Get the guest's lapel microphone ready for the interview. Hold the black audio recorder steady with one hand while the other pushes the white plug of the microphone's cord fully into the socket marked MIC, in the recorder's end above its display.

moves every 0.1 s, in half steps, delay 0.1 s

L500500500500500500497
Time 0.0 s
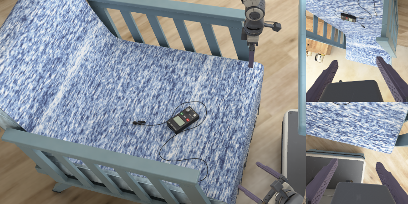C554 R552877561500600500516500599080e545740562 L534862430444538573432530432080e571764386

R494500499500498502500 L498498511496510501500
R485502495499492506500 L493496528488528502496
R472506493500486510500 L488494547480548503500
R461508488498482513500 L484494560475564506496
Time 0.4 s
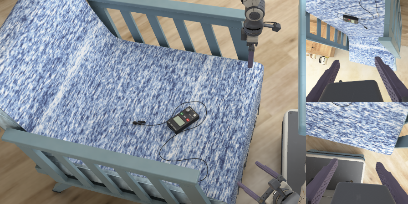C554 R550877561498600500514500599080e545740562 L533861432449540576427527437073e568763387

R449510487499478516500 L481496566471574509500
R440510484498474521500 L479498567469580511496
R434512481496472523500 L477500565468580514500
R430512480494472525500 L474502563468580516495
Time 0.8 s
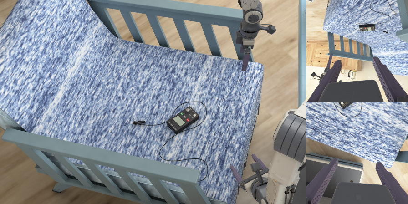C554 R541879558488599498500502600080e543743560 L530861444484554583405514473065e548755402

R427514478494472525500 L472504560469580520500
R425514478494474525500 L467506558471580521496
R427514478492474526500 L463510557472580523500
R427514478492476526500 L459512556474580523495
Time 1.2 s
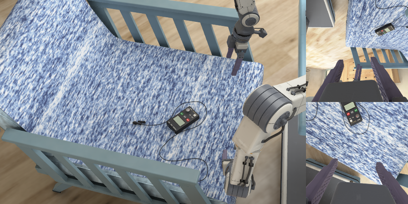C554 R530881555477597493486504599080e541746560 L525862452510565575401503511056e538750415

R427514478490476526500 L455516557474578525500
R427514478491476528500 L449518556474578527494
R427514478491478528500 L442522555475578529500
R429514478491478528500 L437526556477578530494
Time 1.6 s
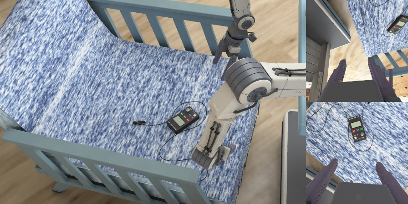C554 R519884551464592484472506596080e538751562 L518864461530578555415495553045e528748434

R429516476491478528500 L430534555479578532500
R429516476491478528500 L422540554480578534495
R429516476489478528500 L414544555480578534500
R431516475489478528500 L406550555480578536500
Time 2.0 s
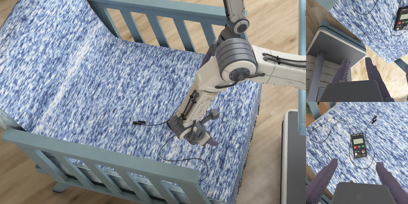C554 R505887547452583473458505591080e534760565 L505871471533590527453492588034e522751456

R431516477489480528500 L398558556480576538500
R433516479489480528500 L390566554481576540500
R438516480491482528500 L381574553481576540500
R446516481490482526500 L375580552482574540500
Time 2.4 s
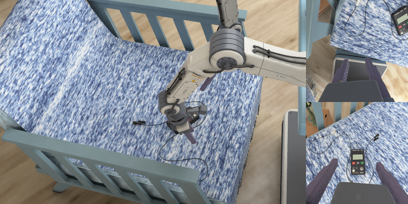C554 R496889544444574463448504586080e531767567 L490879478522597507490496599034e519757467

R456514483492486522500 L380580547484568537500
R465512488493488517500 L393572539488558535500
R476508492 L421554526490542526500
R487504496497496507500 L454532514
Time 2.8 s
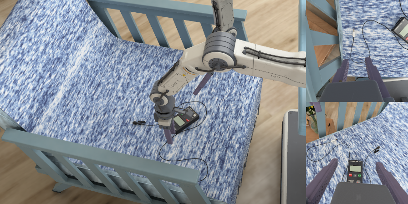C554 R488891541439565455441501581080e529776569 L470893486501600493529507595034e515773479

hold
hold
R498498500
hold
R500500500
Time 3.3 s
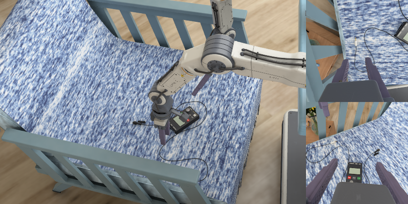C554 R487892541439564454440500580080e529777569 L467895487498600492533509594034e515775480

R500508500e500508498 L500508500e500506500
R500522500e500522498 L500522500e500520500
R500540500e500540498 L500540500e500538500
R500556500e498556498 L500556500e500554500
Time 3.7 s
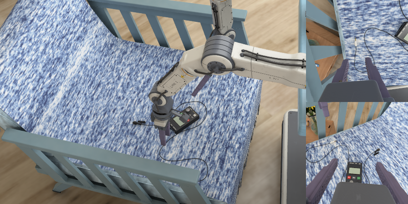C554 R487894541439564454440500580080e529779569 L467897487497600492533509594034e515776480

R500562500e498562498 L500560500e500558500
R500558500e500558500 L500558500e500556500
R500554500e500556500 L500556500e500554500
R500550500e500550500 L500550500e500550500
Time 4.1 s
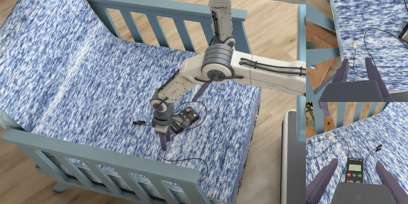C554 R487903541439564454440500580080e529788569 L467906487498600492533509594034e515785480

R500550500e500550498 L500550500e500550500
R500550500e500550498 L500550500e500548500
R500548500e500546498 L500548500e500546500
R500542500e500542498 L500542500e500542500
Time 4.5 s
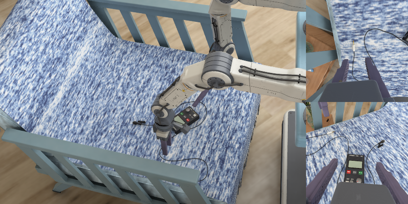C554 R487911541439564454440500580080e529796569 L467914487498600492533509594034e515794480

R500540500e500540500 L500540500e502540500
R500542500e502542500 L500542500e502542500
R500542500e502542500 L500542500e502544500
R500536500e502534500 L500534500e502536500
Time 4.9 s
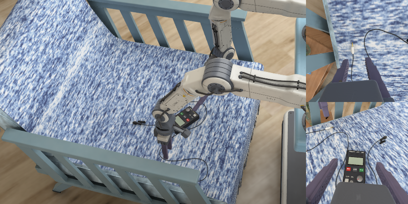C554 R487919541439564454440500580080e529805569 L467922487497600492533509594034e515803480

L500520500
hold
hold
hold
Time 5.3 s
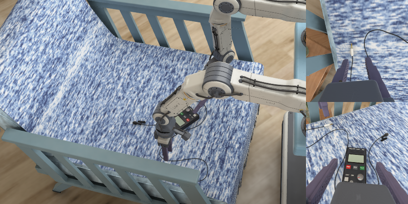C554 R487922541439564454440500580080e529807569 L467925487497600492533509594034e515805480

R490522492 L498534486500502500496
R481542483 L495564472500504500490
R471568475502500500500 L496590466500508500500
R467578473 L495592470500508502500
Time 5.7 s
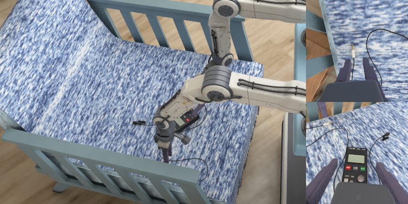C554 R485927539439564454440500580080e528813567 L467932484498600492534509594024e514812478

R469574475 L497578480
R474562480 L498560488500504502500
R481548485 L499536494
R486538490
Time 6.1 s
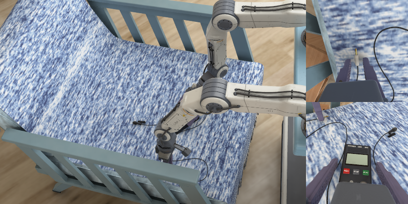C554 R480938535439565454440500580080e527824563 L466943481497600492537509592024e513822477

R493524493
hold
hold
L500502500
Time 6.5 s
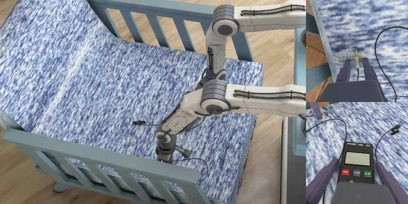C554 R479941534439565455440500580080e527827562 L466944481496600492537509592024e513822477

hold
hold
R500500500500500500460 L500502500500500500476
R500500500500500500460
R500500500500500500460
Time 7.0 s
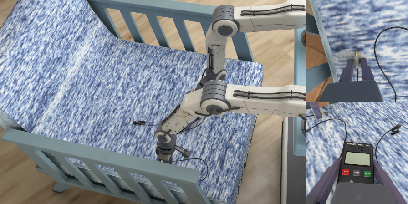C554 R479941534439565455440500580065e527827562 L466944481497600492537509592008e513822477

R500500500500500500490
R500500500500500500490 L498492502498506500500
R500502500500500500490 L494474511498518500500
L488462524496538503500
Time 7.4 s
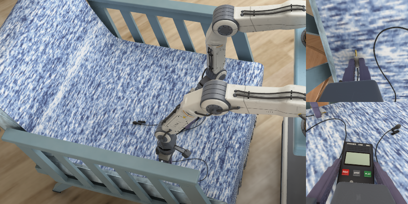C554 R479941534439565455440500580065e527827562 L466944481496600492539509592008e513822477

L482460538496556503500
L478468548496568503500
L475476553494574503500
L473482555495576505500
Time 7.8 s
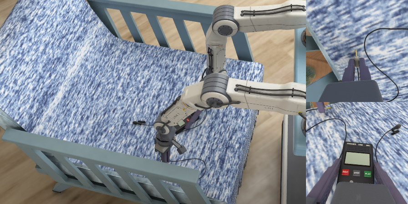C554 R479941534439565455440500580065e527827562 L463937488492599492568512573009e514818481

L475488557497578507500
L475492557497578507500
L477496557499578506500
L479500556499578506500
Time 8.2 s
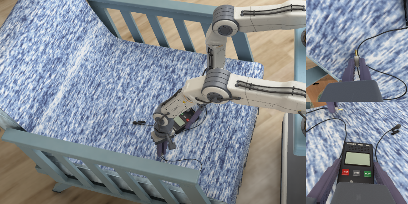C554 R479941534439565455440500580065e527827562 L459936496486599494590515542009e515818485

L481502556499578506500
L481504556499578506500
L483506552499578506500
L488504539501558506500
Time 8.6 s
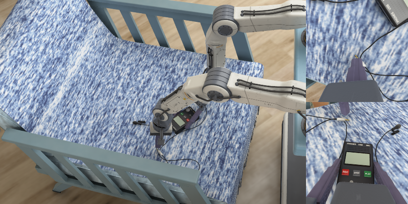C554 R479941534439565455440500580065e527827562 L456936506481598501598519495000e516821488

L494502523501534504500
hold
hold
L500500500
